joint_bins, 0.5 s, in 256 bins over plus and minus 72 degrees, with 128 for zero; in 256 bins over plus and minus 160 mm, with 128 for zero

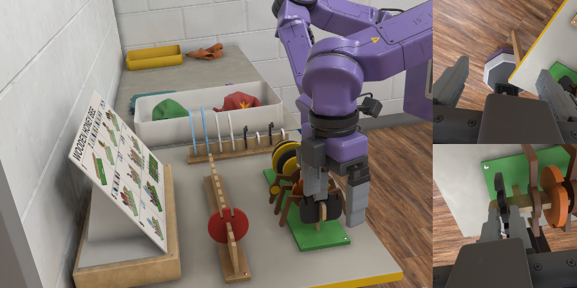R joints 119 28 51 112 -52 -70 107, 437 -96 133, -1 0 -100, -32 -95 1, 15. L joints 137 6 26 72 1 -84 48, 590 140 288, 0 0 -100, 0 -100 0, 94. Torso joints 714. Base. Camera 982 625 688, -36 -83 -42, -90 43 -10

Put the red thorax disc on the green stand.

118 126 133 89 142 111 102 58 128 128 128 128 128 128 128 255 128 128 128 128
